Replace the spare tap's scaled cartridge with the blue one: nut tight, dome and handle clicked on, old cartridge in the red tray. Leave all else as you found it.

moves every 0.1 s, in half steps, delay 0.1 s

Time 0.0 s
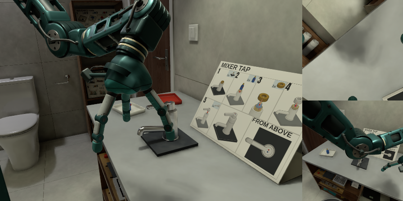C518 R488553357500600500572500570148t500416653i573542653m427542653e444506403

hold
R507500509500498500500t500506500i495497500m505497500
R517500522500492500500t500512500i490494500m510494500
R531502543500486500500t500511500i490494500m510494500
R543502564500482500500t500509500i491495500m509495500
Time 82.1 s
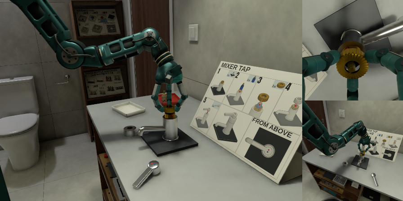C518 R514569436500600500417500556041t500471652i525514652m475514652e434519438

hold
R500500500
R502502500
R502502500500494500500
R502502500500488500500
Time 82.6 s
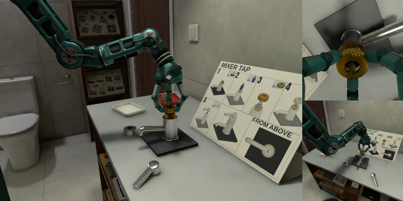C518 R514569436500600500415500553041t500471652i525514652m475514652e434519438

R500506498500482500500
R500508500500476500500
R498508500500472500500
R498508500500470500500
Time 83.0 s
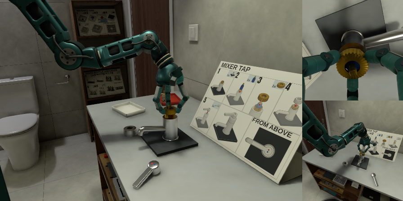C518 R514571436500600499407500536041t500471652i525514652m475514652e432520436

R500508500502472500500
R500506500502476500500
R500506500500482500500
R500504500500488500500
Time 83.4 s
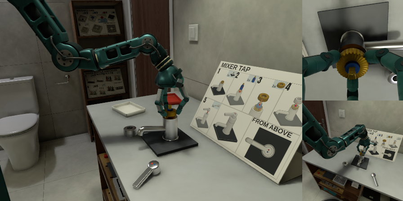C518 R514572436500600500402500522041t500471652i525515652m475514652e431521435

R500502500500494500500
hold
hold
R500502500500540500500
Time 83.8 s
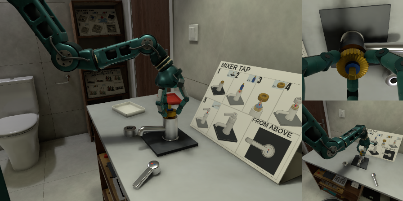C518 R514572436500600500402500519041t500471651i525514652m475514652e431521435

R498502500500582500500
R500502500500598500500
R500502500500600500500
R500502500500598500500
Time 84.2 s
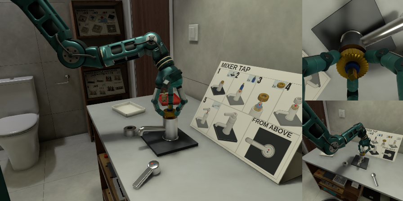C518 R514573436501600501443500582041t500471652i525514652m475514652e437518439

R500502500500598500500
R500502500500600502500
R500502500500600502500
R500502500500598502500
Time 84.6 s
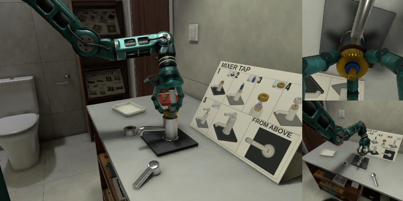C518 R514573436501600501505499600041t500471651i525514652m475514652e450508442

R500502500498592502500t500509497i489493495m511493495
R500502500498560502500t500503499i496497499m504498499
R500502500500518500500t500499500i501500500m499500500
R500502500502464500500
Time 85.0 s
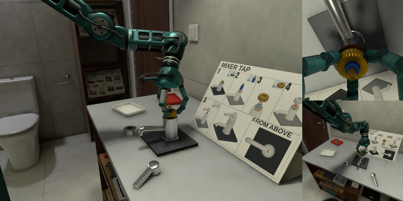C518 R514573436500600500544500590044t500470652i526515652m474515652e459499442

R500502500502422500500t500498500i501501500m498501500
R498500500500402500500t500498500i502501500m498501500
R500498500498400498500t500497500i503502500m497502500
R500500500500400498500t500498500m498501500
